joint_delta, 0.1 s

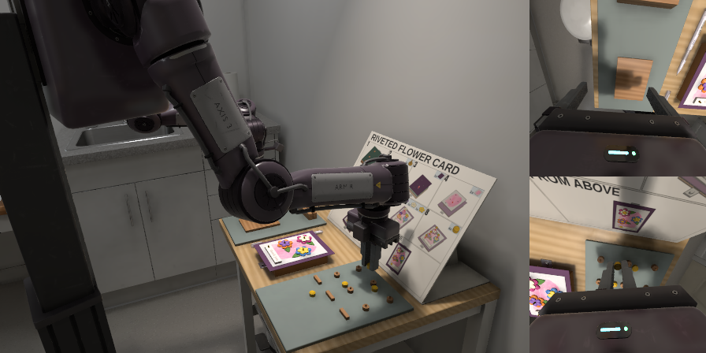R joints 13 17 2 68 -63 -72 60, 473 -298 53, 0 0 -100, -6 -100 0, 13. L joints 26 17 -35 72 -82 -62 91, 457 124 87, 0 0 -100, -31 -95 0, 110. Torso joints 919. Base. Camera -127 -729 567, 55 75 -37, 79 -61 -6

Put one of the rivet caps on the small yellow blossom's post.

R459448496576485441558495 B500500500
